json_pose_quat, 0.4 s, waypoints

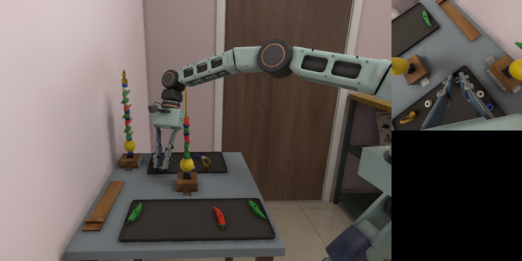R 619 -340 790, 19 37 -91, 89 -46 0, 17. Camera 598 501 1170, -10 -95 -30, -99 11 0
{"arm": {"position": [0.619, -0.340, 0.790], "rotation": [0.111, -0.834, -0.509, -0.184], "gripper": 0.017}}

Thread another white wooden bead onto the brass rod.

{"arm": {"position": [0.620, -0.339, 0.817], "rotation": [0.112, -0.831, -0.512, -0.184], "gripper": 0.011}}
